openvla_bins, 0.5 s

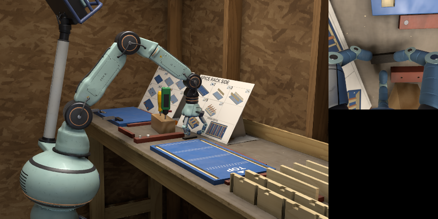R 129 115 2142, 1 98 20, -100 -1 7, 44, tips 0 -31 133, 25 15 132, -26 15 132. Base. Camera 548, 0 -98 -19

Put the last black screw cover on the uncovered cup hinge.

128 146 131 128 128 128 81 128 128 128 128 128 128 128 128 128 128 128 128
